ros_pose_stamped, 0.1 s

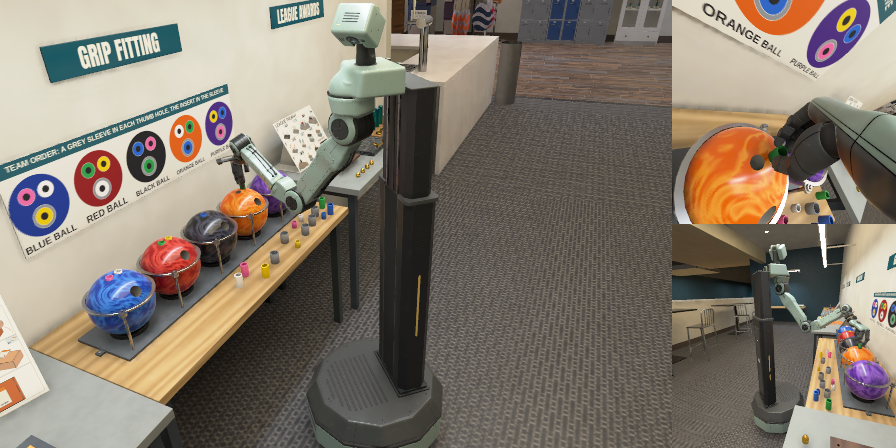R 398 -601 256, -8 -10 -99, 5 -99 9, 15, tips 19 39 149, 31 72 150, 8 74 150, -13 51 67. Base. Camera 552 1426 1100, -24 -85 -48, -96 29 -4
pose: {position: {x: 0.3984, y: -0.6014, z: 0.2559}, orientation: {x: 0.998, y: 0.022, z: -0.041, w: 0.048}}
gripper: {position: 0.0152}
thumb: {thumb_x: 0.0195, thumb_y: 0.0387, thumb_z: 0.1486}
index: {index_x: 0.0314, index_y: 0.0722, index_z: 0.1503}
middle: {middle_x: 0.0081, middle_y: 0.0737, middle_z: 0.1497}
ring: {ring_x: -0.0133, ring_y: 0.0510, ring_z: 0.0673}
base: {forward: 0.0000, left: 0.0000, turn_left: 0.000}

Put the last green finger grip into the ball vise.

pose: {position: {x: 0.3994, y: -0.6009, z: 0.2506}, orientation: {x: 0.998, y: 0.022, z: -0.042, w: 0.048}}
gripper: {position: 0.0007}
thumb: {thumb_x: 0.0205, thumb_y: 0.0512, thumb_z: 0.1450}
index: {index_x: 0.0300, index_y: 0.0653, index_z: 0.1483}
middle: {middle_x: 0.0078, middle_y: 0.0680, middle_z: 0.1477}
ring: {ring_x: -0.0133, ring_y: 0.0510, ring_z: 0.0672}
